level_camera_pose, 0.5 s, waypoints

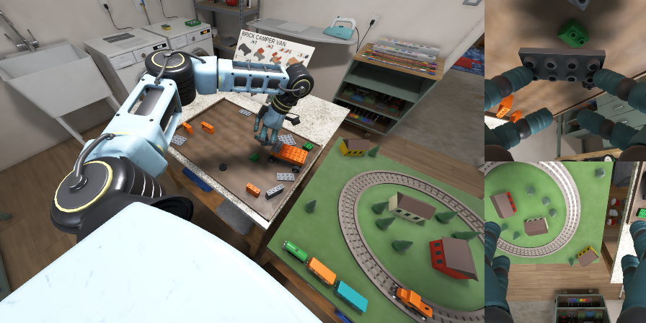R 444 106 194, 0 100 0, -76 0 65, 112, tips 19 -66 131, 19 66 131, -19 66 131, -19 -66 131. L 58 413 419, -39 92 -1, 2 0 -100, 47, tips 19 29 113, 19 -34 117, -19 -19 107, -19 18 107. Base. Head 40 53. Camera 1407, 0 80 60, 100 0 0
R611527298500600500424500565112t500500500i500500500m500500500r500500500 L515603355461592499502500400047t500500500i500500500m500500500r500500500 B500500500 E500500

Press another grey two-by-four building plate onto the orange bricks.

L537610355466592519453501412032t500492496i500514494
